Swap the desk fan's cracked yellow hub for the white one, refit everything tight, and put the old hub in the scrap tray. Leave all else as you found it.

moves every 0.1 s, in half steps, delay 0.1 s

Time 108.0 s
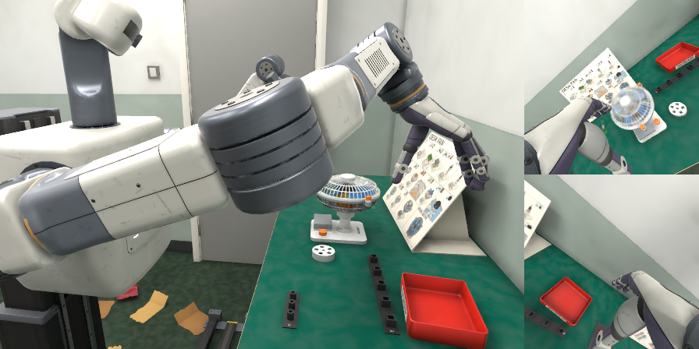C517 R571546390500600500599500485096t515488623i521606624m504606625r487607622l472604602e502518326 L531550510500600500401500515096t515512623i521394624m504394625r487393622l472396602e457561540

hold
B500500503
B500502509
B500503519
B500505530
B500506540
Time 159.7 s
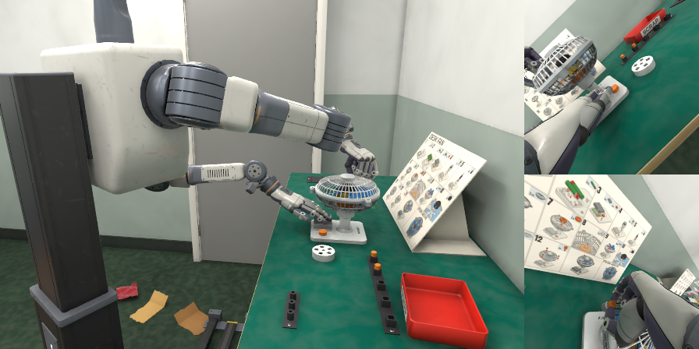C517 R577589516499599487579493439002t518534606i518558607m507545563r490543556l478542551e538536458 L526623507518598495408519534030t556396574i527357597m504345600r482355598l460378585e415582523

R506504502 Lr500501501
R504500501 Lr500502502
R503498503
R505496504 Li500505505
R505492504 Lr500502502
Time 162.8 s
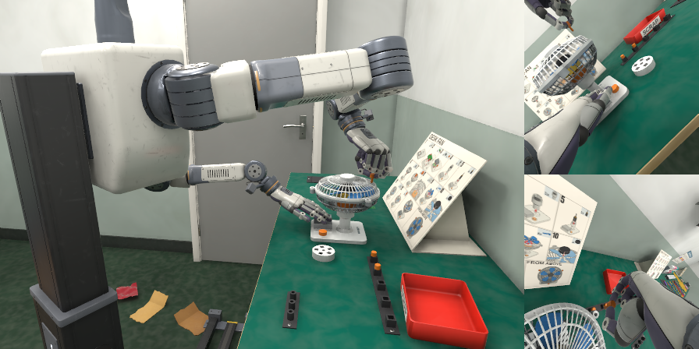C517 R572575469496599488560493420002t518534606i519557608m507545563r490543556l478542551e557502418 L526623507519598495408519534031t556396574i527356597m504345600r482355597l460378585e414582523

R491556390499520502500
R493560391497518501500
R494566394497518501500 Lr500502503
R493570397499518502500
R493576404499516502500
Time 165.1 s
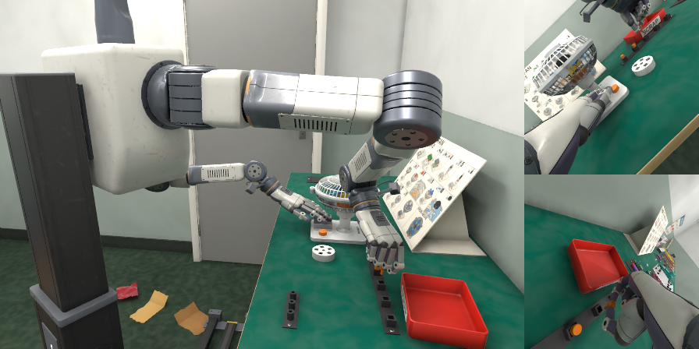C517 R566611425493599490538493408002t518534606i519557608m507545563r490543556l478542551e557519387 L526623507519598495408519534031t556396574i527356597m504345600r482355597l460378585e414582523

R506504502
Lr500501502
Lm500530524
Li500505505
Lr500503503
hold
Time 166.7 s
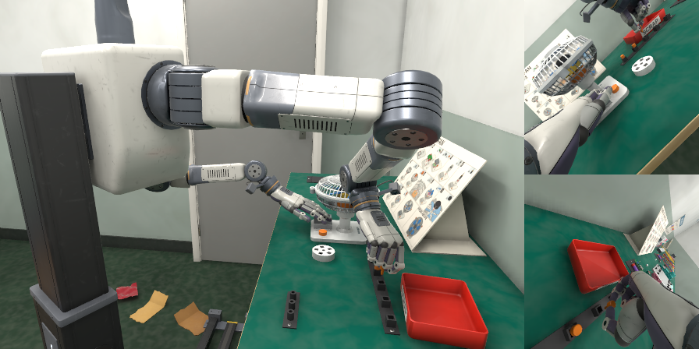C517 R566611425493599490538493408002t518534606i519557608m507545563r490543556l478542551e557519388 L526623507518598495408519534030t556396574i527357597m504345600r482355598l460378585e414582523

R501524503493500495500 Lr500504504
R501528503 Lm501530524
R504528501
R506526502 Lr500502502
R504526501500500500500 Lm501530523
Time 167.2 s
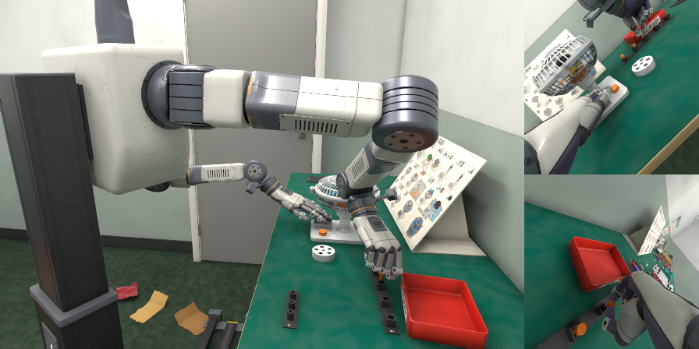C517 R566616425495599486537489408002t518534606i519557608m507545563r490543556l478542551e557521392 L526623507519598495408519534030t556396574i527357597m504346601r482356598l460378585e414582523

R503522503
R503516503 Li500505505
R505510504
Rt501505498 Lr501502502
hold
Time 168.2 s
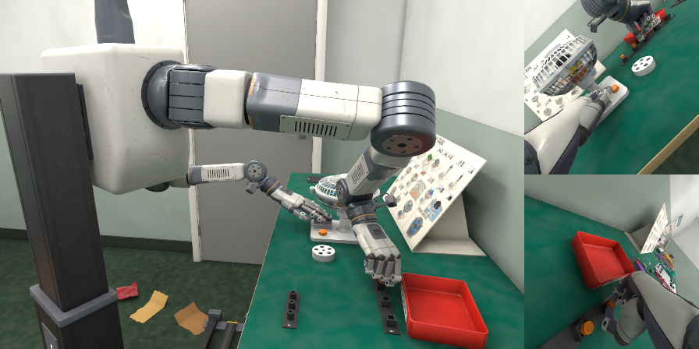C517 R566620425496599487537489408003t519533606i519558608m507545563r490543556l478542551e557523393 L526623507519598495408519534030t556396574i527356597m504346601r482356597l460378585e414582523

R504498501t500495500i500505500 Li500504504
R503478503t499494500i499506500m500499505r500498503l501498502 Lr500503503
R503456503t499498500m500500506r500499503l500499503 Lr500502502
R503448503t499501500i499502500m500500506r500498507l501498505
R504456501m500500506l500499503 Lr500503503
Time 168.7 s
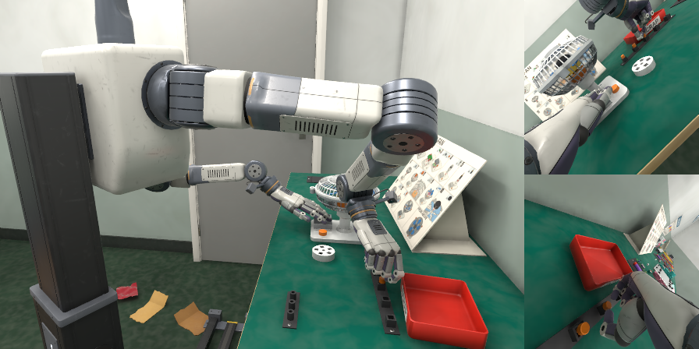C517 R566614425496599487537489408012t518528606i519565608m507545568r490542559l478541554e557520389 L526623507519598495408519534030t556396574i527357597m504346601r482356597l460378585e414582523

R503476503r500500504
Rm500499504r500500502l500500502
R503502503r500500502 Lr500503504
hold
Rl500500502
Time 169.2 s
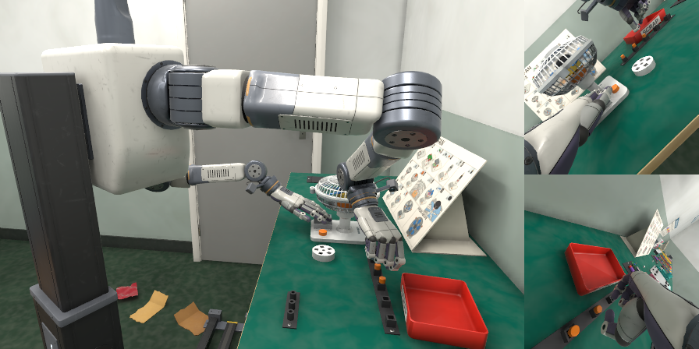C517 R566609425496599487537489408010t517530606i518565608m507544574r490541565l478540558e557519388 L526623507519598495408519534030t556396574i527357597m504346601r482356598l460378585e414582523

Rt500499501i499501502m500500501 Lr500501502
Rt501493509i499509511m499501512
Rt501478517i501524517m498514534
Rt500468516i505534513m499544547l501500500
Rt498467508i504527505m501557537 Li499504504r501505505
Ri505513500m502548516
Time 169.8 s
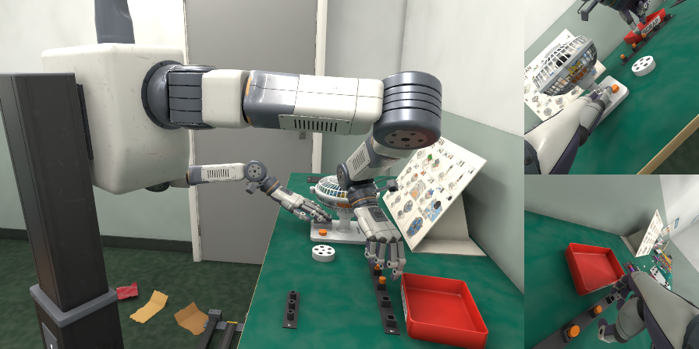C517 R566609425496599487537489408064t518503625i520596626m505569618r490541565l479540559e557519388 L526623507519598495408519534030t556396574i527357597m504346601r482355598l460378585e414582523

Rt497490498i503506499m501525502 Lr501504504
Rt498496499 Lr500501500
hold
Lr500501501
R505498504t500510502i500495501m500495500 L488538504i500504505r500502502
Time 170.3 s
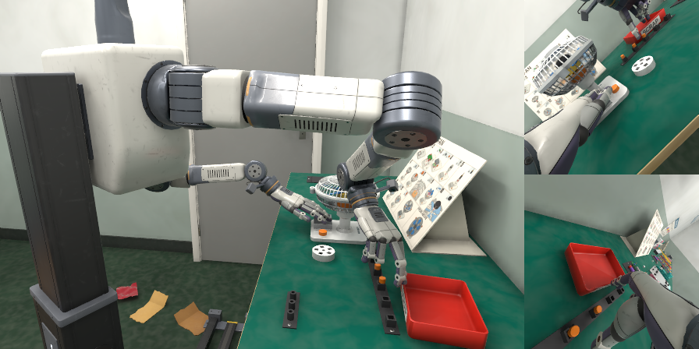C517 R566609425495599487537489408096t515487623i523604625m506606626r490541565l479540559e557519388 L526623507518598495408519534030t556396574i526357597m504345600r482355597l460378585e414582523

R504478512500492500500t500512502i500488501m500489500 L490518503r500501502
R502452524500480500500t500513501i500490500m500489500 L492494504r500502502
R499434551502450501500t500511500m500489500 L492468505
R495428577504422499500t500509500i500494499m500489500 L482452508r500500499
R492428597506400500500t500502500i500501500m500497500 L455462518i500498497m501523516r500498498
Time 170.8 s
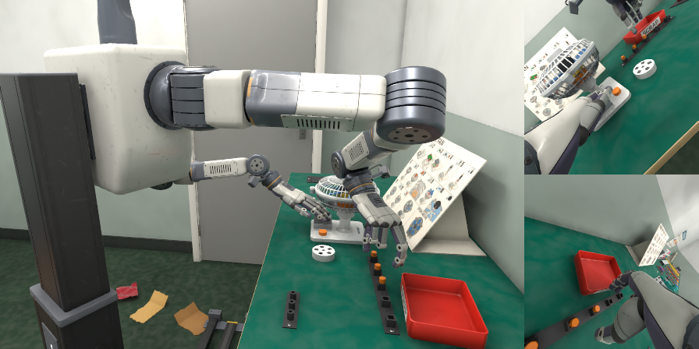C517 R567599433499599487561491421070t515505625i523591626m506590626r490541565l479540559e557515387 L525617507512599496407513534020t556396574i526360601m505362616r482357599l460378585e416580526

R489430605506392500500t500504500i500497500m500498500e499468502 L433482527i500496496m500518510
R491434607506390502500i500497500m500495500e498466493 L421496531m500507504
R491438607505390504500t500503500i500497500m500495500e496468488 L424502528m500501501
R493442606504388506500t500503500i500496500m500495500e493474474 L437500522i500499498m500481489
R493442606504386506500e490478469 L453500517m499477484
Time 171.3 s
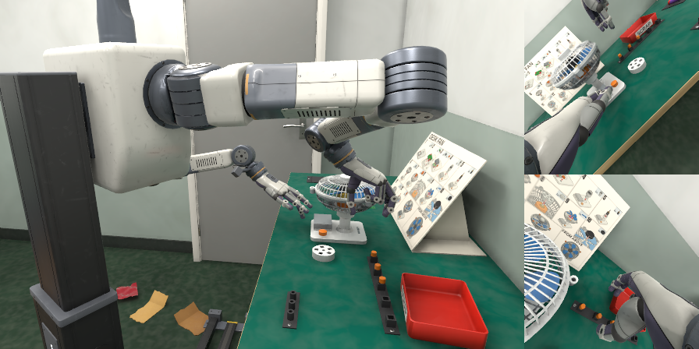C517 R565585455505600493599494488062t515509625i523587626m506584626r490541565l479540559e557509386 L510615512509600497406509534016t556396575i527356597m505374624r482355597l460378585e405580530

R494444609504384506500i500497500e490482469 L472500511m499481486
R494448609504386508500t500502500i500499500m500498500e493482478 Li500499498m499490491
R496454609503388510500t500508499i500497500m500495499r500500498l500500498e498482499 Lm500492492
R497458607503390510500t500501500i500499500m500499500r500499500l500499500e503478520
R498470599502398507500t500498500m500502500r500499501e508476543 L500502500
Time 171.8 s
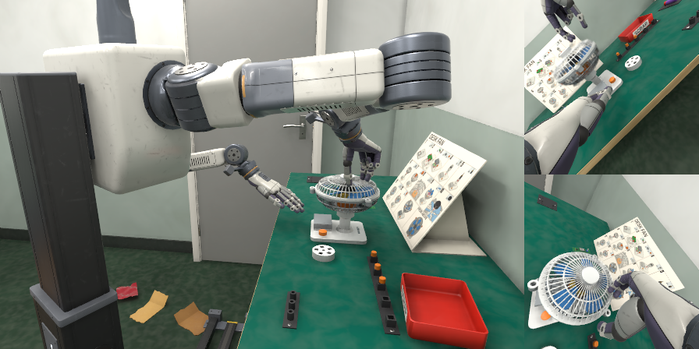C517 R563572480503600498570499572052t515515624i523583626m506580625r490541565l479540558e555505382 L505614514508600497406509534028t556396574i526359600m504348604r482355597l460378585e399580532

R497482590502408507500
R498500570502432505500l500500501
R499514549503454503500
R501520522501478503500
hold
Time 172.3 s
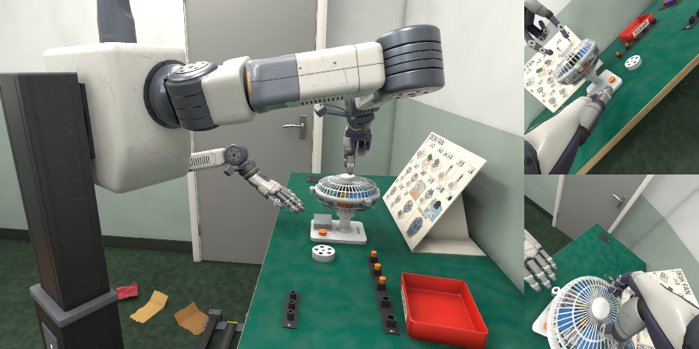C517 R562571497500600499518501598057t515511625i523583626m506583625r490540566l479539560e557501393 L505615514508600497406509534029t556396574i526359600m504347602r482355597l460378585e399580532

R500504500
R500502500500500500500
hold
hold
R500500500
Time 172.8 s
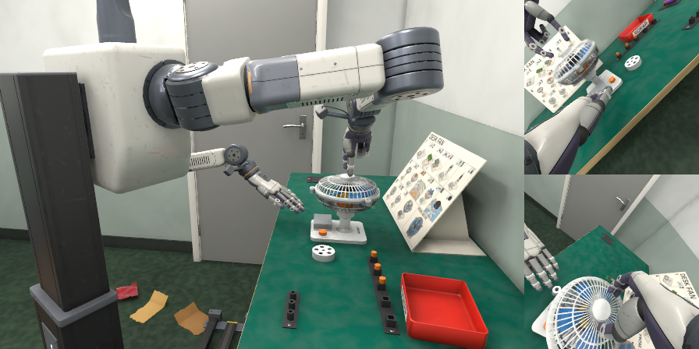C517 R563572498500600499516501599057t515511625i523583626m506583625r490540566l479539560e557502395 L505615514508600497406509534029t556396574i526359600m504347602r482355597l460378585e399580532

hold
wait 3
R499500497
R497498497
hold
hold
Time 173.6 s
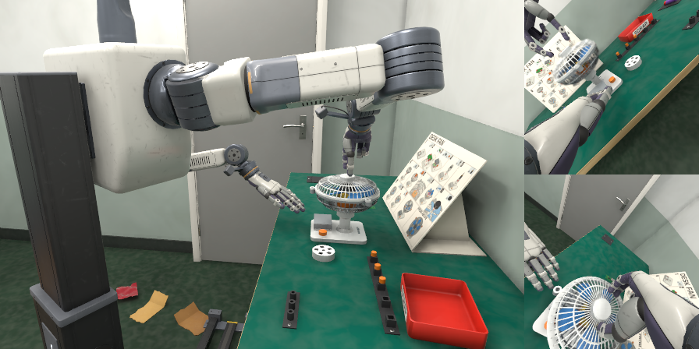C517 R562571497500600499516501599057t515511625i523583626m506583625r490540566l479539560e557502394 L505615514508600497406509534029t556396574i526359600m504347602r482355597l460378585e399580532

hold
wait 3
R496512499502498501500
R494524498503498499500
R494530498
R498524499
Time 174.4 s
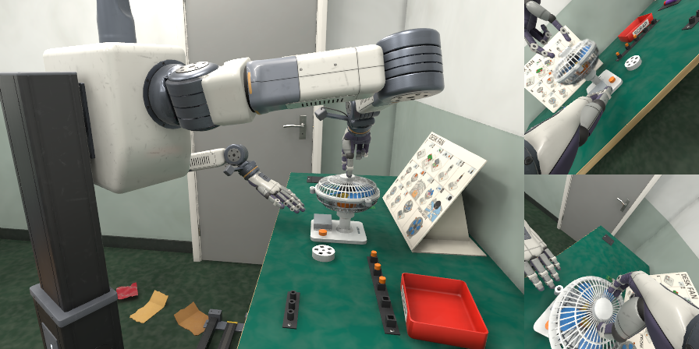C517 R561574497500600500515500599057t515511625i523583626m506583625r490540566l479539560e557503394 L505615514508600497406509534029t556396574i526359600m504347602r482355597l460378585e399580532

R498516499
hold
hold
R500500500
hold
Rt500512500i500489500m500488500
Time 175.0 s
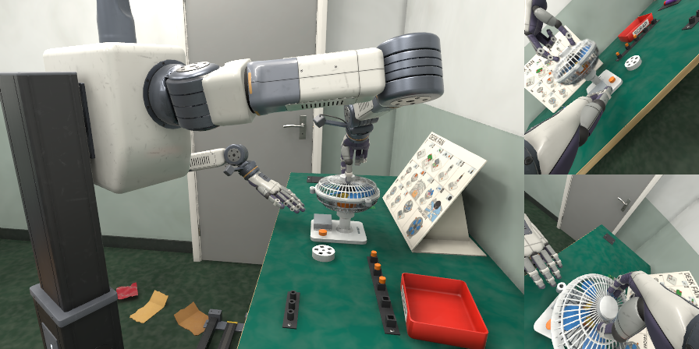C517 R561576497500600500515500599057t515511625i523583626m506583625r490540566l479539560e558504394 L505615514508600497406509534029t556396574i526359600m504347602r482355597l460378585e399580532

hold
Rt500511500i500488500m500488500
Rt500503499i500498499m500499499
Rt501509498i500496499m500497498r500501498l500501498
Rt501517496i499494498m500494497r500500497l501500497
R500496500i499493499m500493498l501500497
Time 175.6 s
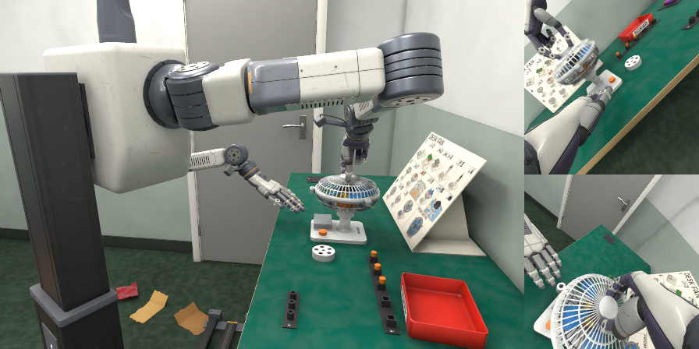C517 R561576497500600500515500599038t515520624i524573625m506573625r490540564l479539558e558504394 L505615514508600497406509534029t556396574i526359600m504347602r482355597l460378585e399580532

R500488500t501517496i499491498m500491498r500500497l501501497
R499478502r500500497l501500497
R499468504r500500497l500500498
R496462518r500500497l500500498e499478515
R488456538
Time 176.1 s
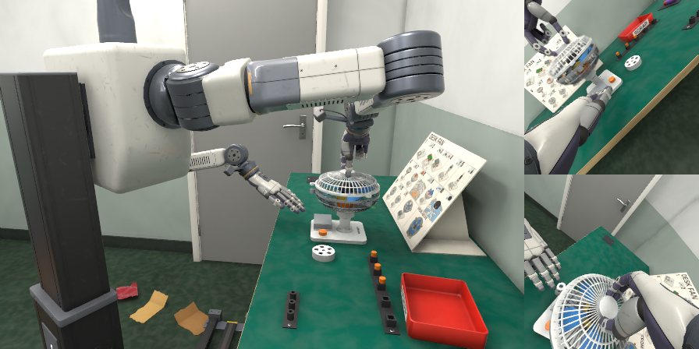C517 R561572497500600500515500599037t515520624i524573625m506573625r491540560l479539554e557503394 L505615514508600497406509534029t556396574i526359600m504347602r482355597l460378585e399580532

R479460569r500501497l500501498
R470468593
R467482609
R465492615r499501499l500501499e491484614
R464504617e484492620
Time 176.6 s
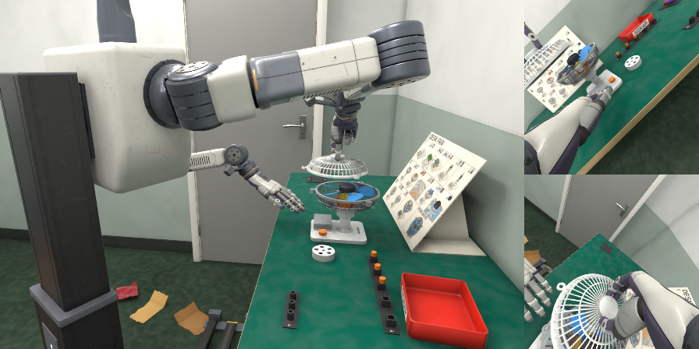C517 R556565516500600500515500599037t515520624i524573625m506573625r491541557l479540552e558498409 L505615514508600497406508534029t556396574i526359600m504347602r482355597l460378585e399580532

R465512615e477500621
R465524613r500501499l500501499e473514616
R466536611e467526614
R470552600e465536602
R475572587e464550593
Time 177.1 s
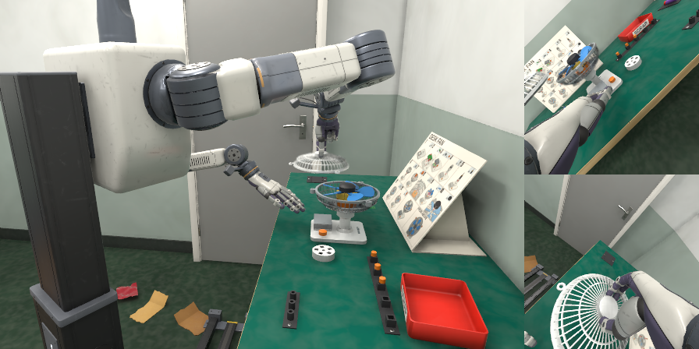C517 R548570542500600500515500599037t515520624i524573625m506573625r490542556l478542551e552499436 L505615514508600497406508534029t556396574i526359600m504347602r482355597l460378585e399580532

R482592561e470558572
R490608533e478560549
R498614510
R503616499
R503604497
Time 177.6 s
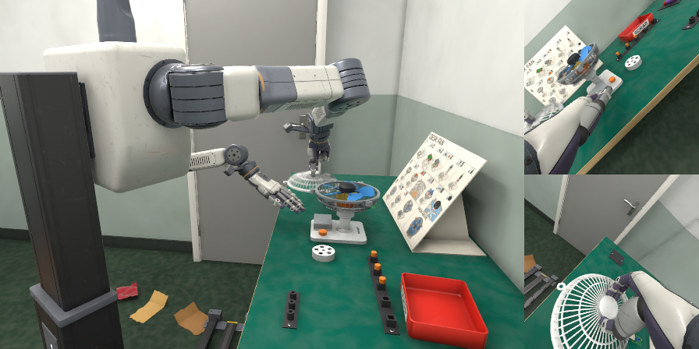C517 R544593553500600500515500599037t515520624i524573625m506573625r490542556l478542551e546512452 L505615514508600497406509534029t556396574i526359600m504347602r482355597l460378585e399579532

R501584498
R500558500
R500536500e491518512
R500520500
R500514500
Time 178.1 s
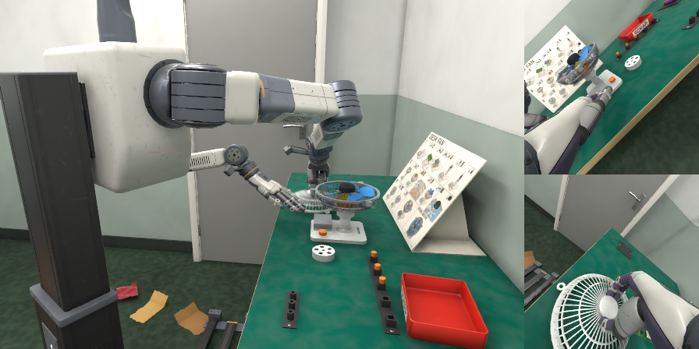C517 R544609553500600500515500599037t515520624i524573625m506573625r490542556l478542551e543523455 L505615514508600497406509534029t556396574i526359600m504347602r482355597l460378585e399580532

R500510500
R500506500
hold
hold
Rt500513498i499493499m500493498r500501500 L498476493500498500500
R500498500t500504500i500498500m500498500 L495450485500494500500
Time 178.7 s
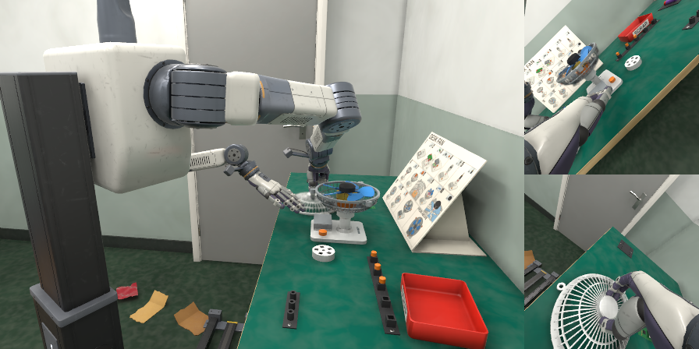C517 R545610553500600500515500599037t515520624i524573625m506573625r490542556l478542551e543524456 L505615514508600497406509534029t556396574i526359600m504347602r482355597l460378585e399580532

Rt500499500i500501500m500501500r500499500 L492422476500490500500
R500492500r500499500 L489410471500486500500
R501470498t500498500i500503500m500503500 L491398467500484500500
R502444494500506500500t500496500i500504500m500504500 L495400468500486500500
R506418479500524500500t500494500i500507500m500507500r500499504l500499501e526448469 L515426469500490500500
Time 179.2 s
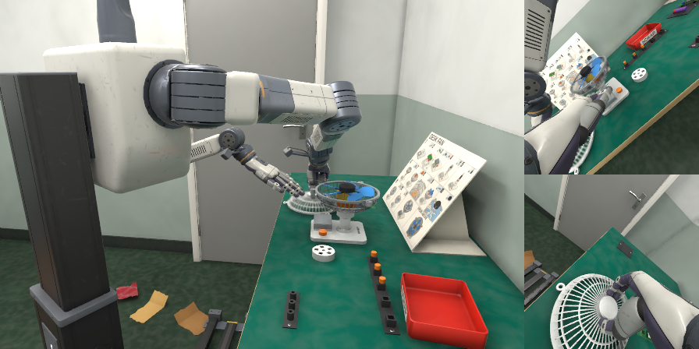C517 R544609553500600500515500599041t515518624i524575625m506575625r490542556l478542551e543523455 L503598509509600498404509526029t556396574i526359600m504347602r482355597l460378585e401578534

R509408463500544500500i500505500m500505500l501498505e533440457 L537458475500494500500
R517408440499572502500r500499507l500498504e536456443 L545486480
R525420426499592502500l501498506 L541498487
R527434414499608502500r500500504 L525504494
R528446412500614500500l501499504
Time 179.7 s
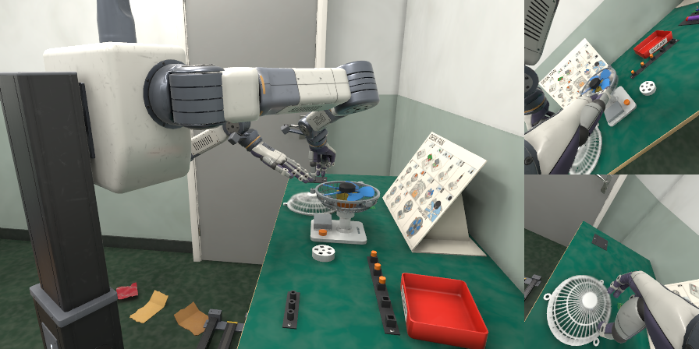C517 R547589543500600500553500585053t515512624i524581625m506581625r490540563l478540556e550512445 L510588504508600498403509521029t556396574i526359600m504347602r482355597l460378585e411576532

R526458412498614499500r500500502l500500502e499472496
R527466410498614499500e496476505
R527474410497614501500e495484507
R527480408497614501500e495486507
R527488408497614503500e497498508
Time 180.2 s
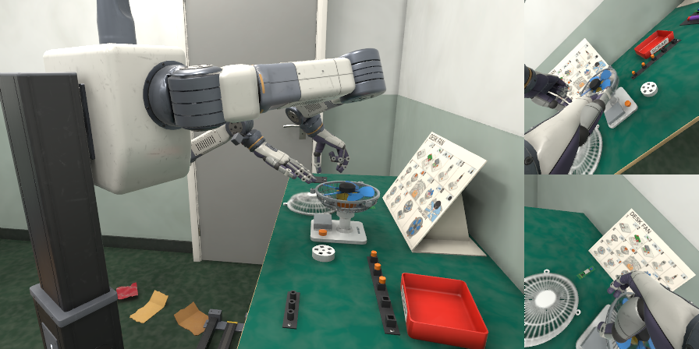C517 R554578521500600502600500502054t515512624i524581625m506581625r490540566l479539559e551506442 L511588504509600498403509521029t556396574i526359600m504347602r482355597l460378585e413576532

R527490410497614501500e500504500 Le500502494
R524498417497604503500e504512495
R521508425497592503500e503500492
R517512440497572503500e502496494
R511516459497550501500e500496500
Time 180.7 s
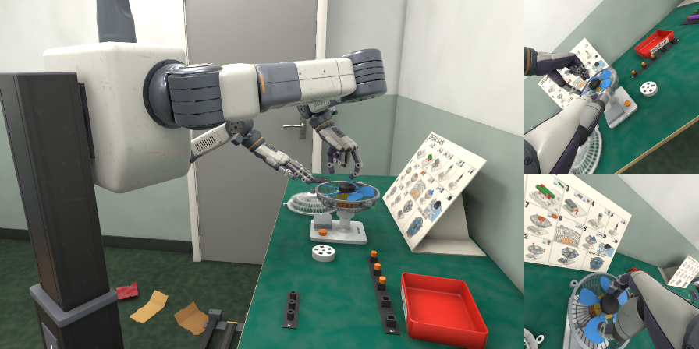C517 R560577501500600501569501428054t515512624i524581625m506581625r490540566l479539559e552506441 L511588503509600498403509521029t556396574i526359600m504347602r482355597l460378585e412577531

R506514479497528501500e499500504
Re498500506 L500500500
R500502500
R498502499500500500500
hold
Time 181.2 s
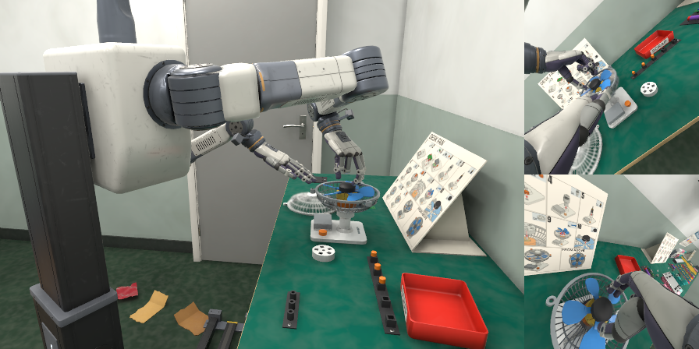C517 R561579497500600500555500417054t515512624i524581625m506581625r490540566l479539559e551506441 L512588503509600498403509521029t556396574i526359600m504347602r482355597l460378585e413577531

R500500500
hold
hold
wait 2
R502514501 L501508498500496500500
R502526501 L502518494
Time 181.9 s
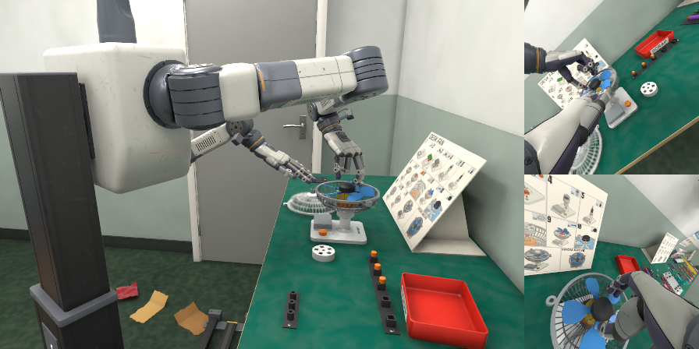C517 R561579497500600500555500417054t515512624i524581625m506581625r490540566l479539559e551506441 L512588503509600498403509521029t556396574i526359600m504347602r482355597l460378585e413577531

R502532501 L502526494
R502526501 L501528496500498500500
L500528500
L498528499
R500500500 L500522500
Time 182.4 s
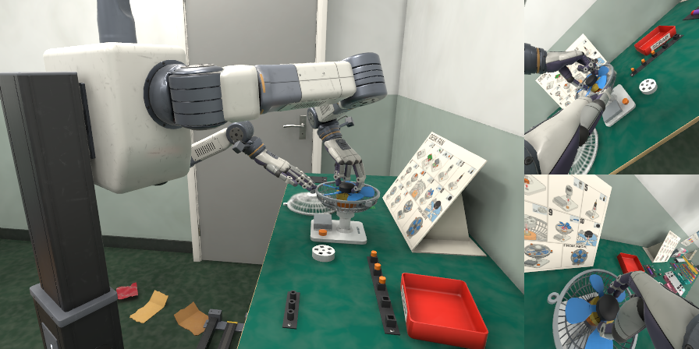C517 R562584497500600500555500417054t515512624i524581625m506581625r490540566l479539559e551509442 L512594503509600498402509519029t556396574i526359600m504346602r482355597l460378585e411579529

L500520500
Lm500503503
hold
L500508500m500505506
hold
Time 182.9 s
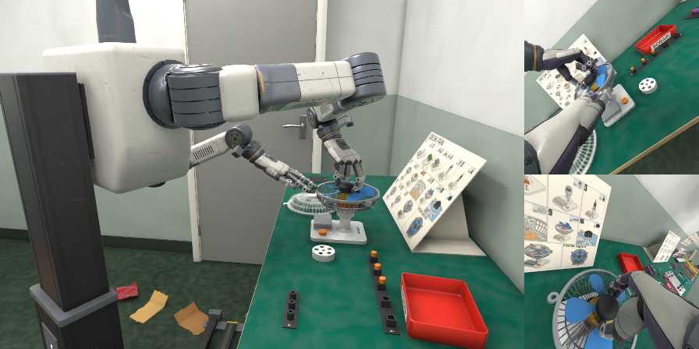C517 R562584497500600500555500417054t515512624i524581625m506581625r490540566l479539559e551509442 L512596503511599498402511519031t556396574i526359600m504343597r482355597l460378585e409580529

hold
Rt500509500i500492500m500492500 Lm500506507
Rt500512500i500488500m500488500 Lm501507508
Rt500512500i500488500m500488500
Rt500501500i500499500m500500499 L499508502m501507508
Rt501516497i499494499m500495498r500500499l500500499 Lm501507508
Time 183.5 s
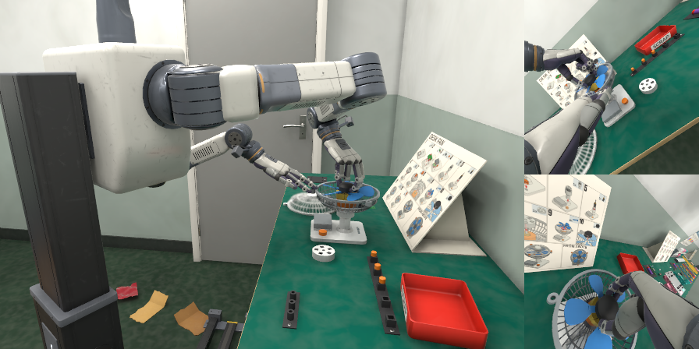C517 R562584497500600500555500417042t515517625i524574626m506574626r490540566l479539559e551509442 L512596502511599498402512519030t556396574i526359600m504344598r482355597l460378585e409580528

Rt503529492i498488497m500489496r500500497l501500497 Lm501508508
R500502500500488500500t503534489i498483496m500485495 Lm501508509
R502500501500446500500r500500497l501501497e509480476
R502500501500404500500t503534489i497479495m500481494r500500497l501500497 Lm500511512
R502500501500376500500t502533489e523466430 Lm500510512
